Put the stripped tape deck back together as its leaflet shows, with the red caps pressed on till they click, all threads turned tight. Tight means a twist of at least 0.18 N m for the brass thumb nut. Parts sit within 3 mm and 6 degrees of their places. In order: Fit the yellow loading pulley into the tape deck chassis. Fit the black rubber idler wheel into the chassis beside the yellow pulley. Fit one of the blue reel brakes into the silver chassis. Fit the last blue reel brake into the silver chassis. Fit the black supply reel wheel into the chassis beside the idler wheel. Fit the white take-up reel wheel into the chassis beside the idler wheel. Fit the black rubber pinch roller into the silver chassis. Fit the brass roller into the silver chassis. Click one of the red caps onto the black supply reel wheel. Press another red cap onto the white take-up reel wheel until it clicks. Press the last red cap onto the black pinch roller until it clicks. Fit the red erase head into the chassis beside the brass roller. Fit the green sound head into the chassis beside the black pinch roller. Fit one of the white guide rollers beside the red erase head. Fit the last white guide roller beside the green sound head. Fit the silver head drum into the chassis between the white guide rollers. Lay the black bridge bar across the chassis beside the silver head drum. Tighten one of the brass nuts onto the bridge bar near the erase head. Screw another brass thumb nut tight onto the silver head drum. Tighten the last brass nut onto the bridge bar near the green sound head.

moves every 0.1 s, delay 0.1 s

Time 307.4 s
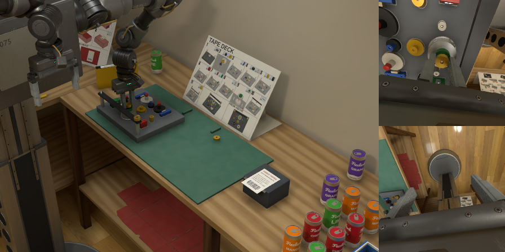C535 R409707580500600500428500430110e374623529 L437816736500600500411501455025e479699746

L500500500500544501500
L500499500500520500500
hold
hold
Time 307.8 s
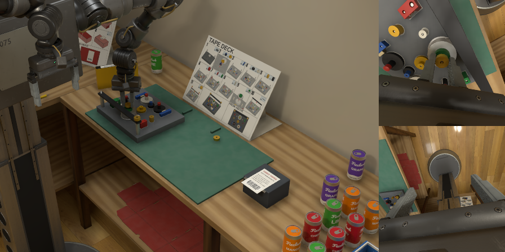C535 R409707580500600500428500430110e374623529 L437816736500600501401500514025e479700745

hold
L500499500500494500510
L500499500500485500509
L500499500500467500500
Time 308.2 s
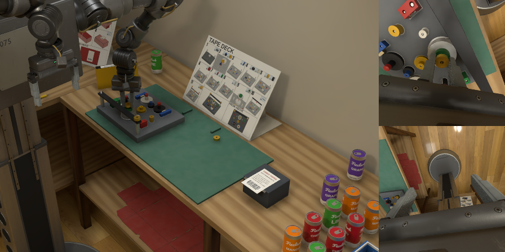C535 R409707580500600500428500430110e374623529 L437816736500600501401500513025e479700745

L500500500500450500500
L500500500500440500500
L499500500500437500500
L499500500500436500500
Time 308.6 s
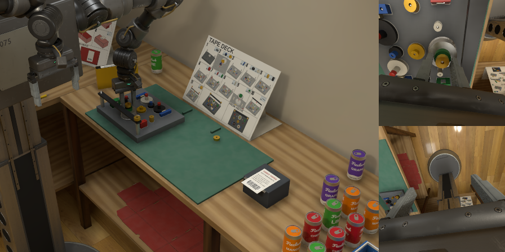C535 R409707580500600500428500430110e374623529 L437816737500600500414500450034e479699745

L499500500500436500500
L500500500500436499500
L500500500500436499500
L500500500500436500500
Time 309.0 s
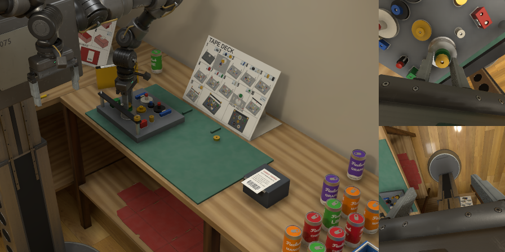C535 R409707580500600500428500430110e374623529 L437816737500600500470500405034e479699746

L500500500500437500500
L500499500501436500500
L500500499501436500500
L500500499500436500500
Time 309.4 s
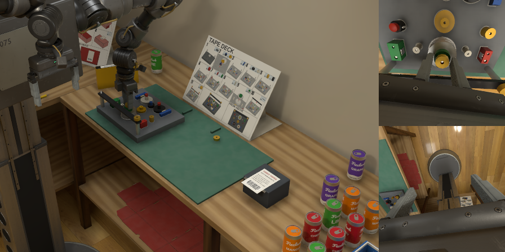C535 R409707580500600500428500430110e374623529 L437816737500600500550500413034e479699746

L500500500500436500500
L499499501500436500500
L500499501500436500500
L500500500500436500500
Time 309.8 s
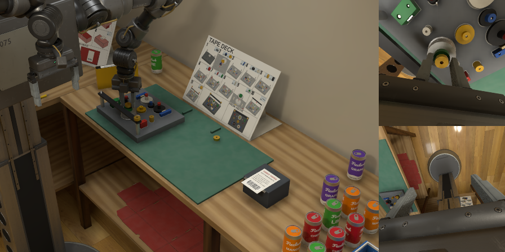C535 R409707580500600500428500430110e374623529 L437816737500600500599500489034e479699746

L500500499500436500500
L500500499501437500500
L500500500501437500500
L500500500500435500500
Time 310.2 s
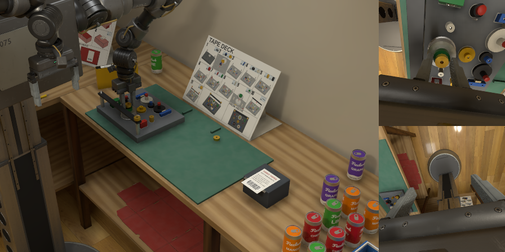C535 R409707580500600500428500430110e374623529 L437816736500600500575500566034e479699746

L500500500500439499500
L500500500500459500500
L500500500500482500500
hold
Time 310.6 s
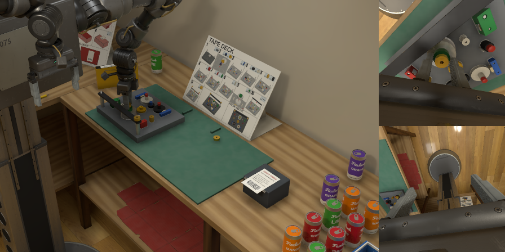C535 R409707580500600500428500430110e374623529 L437816737500600500517500598034e479699746

hold
hold
L499500500500501500466
L499500500500503500500
L499499500500508500500
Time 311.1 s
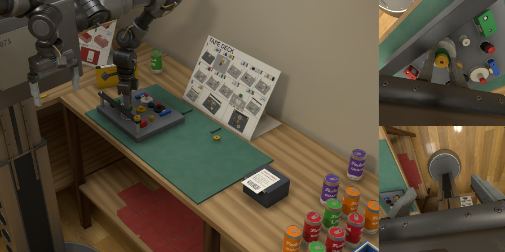C535 R409707580500600500428500430110e374623529 L437816736500600500517500599026e479699746

L500499500500517500500
L500499500500534500500
L500500500500551500500
L500500500500560500500
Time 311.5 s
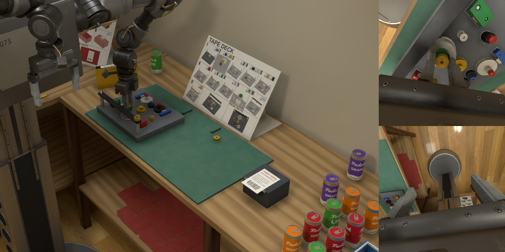C535 R409707580500600500428500430110e374623529 L437816736500600500546500589025e479699746

L500499500500563500500
L500499500500564500500
L500500500500564500500
L500499500500564500500
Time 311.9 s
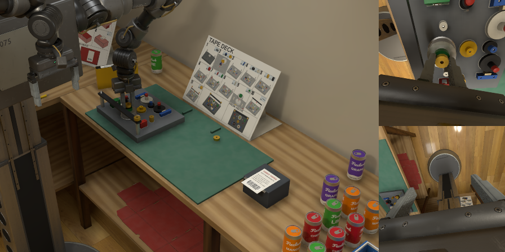C535 R409707580500600500428500430110e374623529 L437816736500600500593500537025e478699746

L500499501500564500500
L500499501500564501500
L500499501500564501500
L500499500500565500500
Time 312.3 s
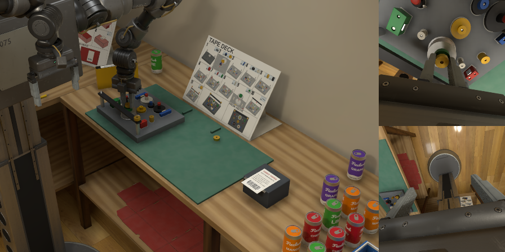C535 R409707580500600500428500430110e374623529 L437816736500600500585500447025e478699746

L500499500500564500500
L500499500500564500500
L500499500500563500500
L500499500500563500500
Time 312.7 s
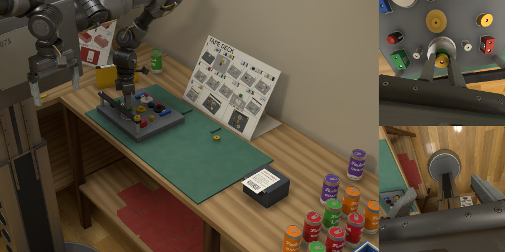C535 R409707580500600500428500430110e374623529 L437816736500600500517500401025e479699746

L500499500500564500500
L500499500500565500500
L500499500500562500500
L500499500500553500500
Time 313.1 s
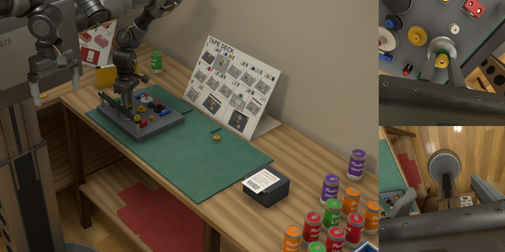C535 R409707580500600500428500430110e374623529 L437816736500600500439500421025e479699746

L500499500500540500500
L500499500500523500500
hold
hold
